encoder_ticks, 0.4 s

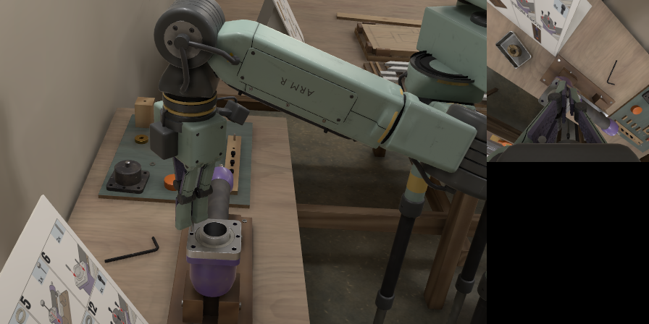R joints -62 108 72 86 73 108 133, 725 152 201, 0 1 -100, 31 -95 -1, 3. Torso joints 583. Camera 898 758 666, -32 -79 -52, -94 34 6
1337,3281,2871,3023,2873,3281,3561,3,583

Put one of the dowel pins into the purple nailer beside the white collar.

1335,3272,2881,3038,2883,3271,3555,0,583
